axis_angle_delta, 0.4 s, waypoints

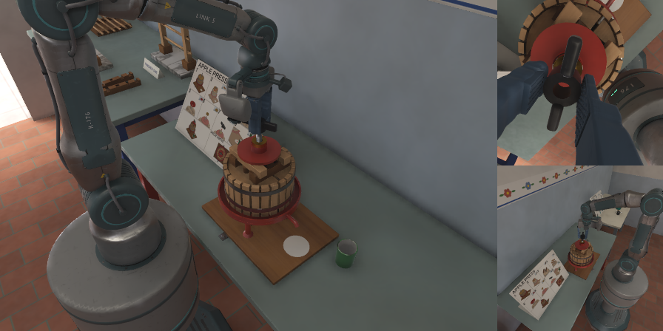R 405 -7 353, 0 0 -100, -88 -47 0, 35. Base. Camera -19 -646 904, 40 63 -66, 84 -55 -2

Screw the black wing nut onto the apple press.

position: 0.0 0.0 -0.9; rotation: 0.40 -0.45 -0.80 0.1; gripper: 2.5
base: 0.0 0.0 0.0
